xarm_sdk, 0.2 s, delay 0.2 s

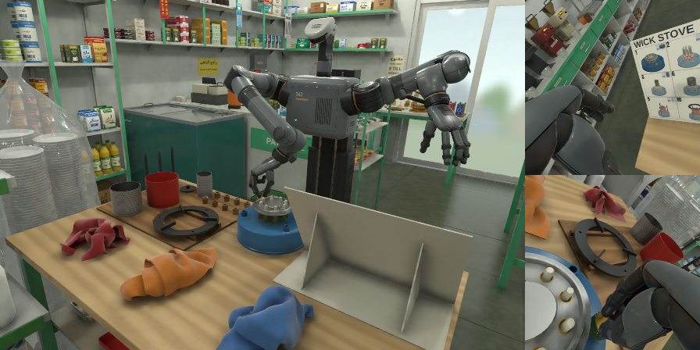R 504 8 121, -1 0 -100, 53 -85 -1, 4, tips 17 36 124, 24 57 125, 6 57 125, -13 40 67. L 397 522 333, 0 0 -100, -70 -71 -1, 96, tips 17 13 122, 29 -106 123, 6 -107 125, -18 -107 121. Camera 1417 636 579, -78 -53 -33, -57 82 2
right.set_servo_cartesian([503.6, 8.4, 121.0, -179.6, 0.2, 32.0])
right.set_gripper_position(40)
right.move_thumb(17.0, 36.1, 123.8)
right.move_index(24.4, 56.8, 124.5)
right.move_middle(5.6, 57.3, 124.7)
right.move_ring(-13.1, 40.4, 66.8)
left.set_servo_cartesian([397.3, 522.4, 332.9, -179.7, 0.0, -44.6])
left.set_gripper_position(850)
left.move_thumb(16.8, 12.6, 122.0)
left.move_index(29.1, -106.0, 123.5)
left.move_middle(5.6, -106.9, 124.6)
left.move_ring(-18.0, -107.0, 121.0)

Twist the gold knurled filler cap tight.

right.set_servo_cartesian([505.4, 6.7, 113.4, -180.1, 0.7, -19.7])
right.set_gripper_position(15)
right.move_thumb(17.4, 40.2, 122.3)
right.move_index(24.3, 58.9, 125.2)
right.move_middle(5.6, 57.9, 125.2)
right.move_ring(-13.2, 40.5, 66.9)
left.set_servo_cartesian([399.1, 522.1, 332.3, -179.8, 0.1, -44.7])
